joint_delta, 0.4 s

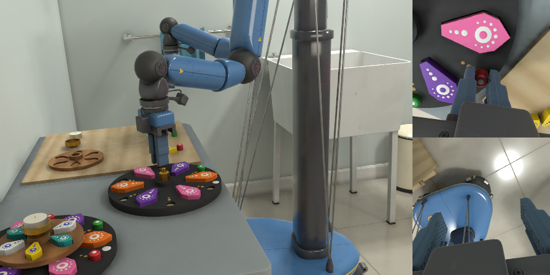R joints 20 -7 120 0 -114 -10, 362 -318 879, 0 0 -100, -17 -99 0, 94. L joints 43 7 98 0 -105 -9, 370 483 839, 0 -1 -100, 56 -83 0, 17. Torso joints 710. Base. Camera 267 1516 1207, -1 -95 -30, -100 3 -6

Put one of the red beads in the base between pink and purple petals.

L500498489500514500513 B500500500
